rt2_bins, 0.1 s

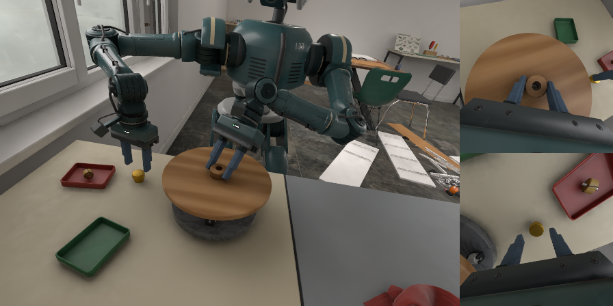R 368 -401 59, 0 0 -100, -48 -88 0, 52. L 466 -192 124, 43 -42 -80, -71 -71 -1, 41. Base. Camera 914 -251 460, -83 15 -54, 10 99 12

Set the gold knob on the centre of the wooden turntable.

0 128 128 119 128 128 128 135 128 128 122 128 128 128 252 128 128 128
